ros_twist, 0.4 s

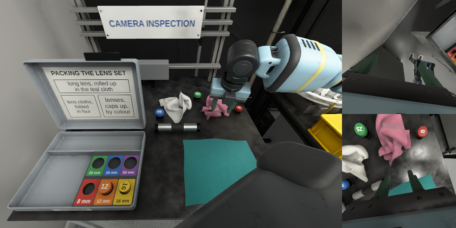R 445 -397 106, 15 -13 -98, -69 -73 0, 47. L 400 474 283, 0 0 -100, 0 -100 0, 110. Base. Head -30 45. Camera 201 -40 465, 61 -35 -71, -50 -87 0

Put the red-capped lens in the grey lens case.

right_twist: {linear: {x: 0.015, y: -0.163, z: -0.004}, angular: {x: 0.01, y: 0.01, z: -0.65}}
right_gripper: {position: 0.050}
left_twist: {linear: {x: 0.000, y: 0.000, z: 0.000}, angular: {x: 0.00, y: 0.00, z: 0.00}}
left_gripper: {position: 0.110}
cmd_vel: {linear: {x: 0.000, y: 0.000}, angular: {z: 0.000}}
head: {pan: 0.00, tilt: 0.00}
